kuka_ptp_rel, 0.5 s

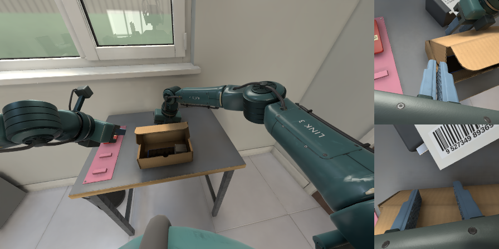R joints 93 7 -109 56 -71 60 43, 601 9 768, 13 27 -95, 4 -96 -27, 49. L joints 92 59 -86 131 -120 63 50, 470 141 904, 64 -32 -70, -48 -88 -4, 4. Torso joints 244. Base. Camera 114 -16 1184, 77 -14 -62, -18 -98 0

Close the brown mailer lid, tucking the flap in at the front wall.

L: PTP_REL {A1 4.17, A2 -11.48, A3 3.74, A4 -11.92, A5 20.26, A6 1.93, A7 -19.34}
L: GRIP(0.0)
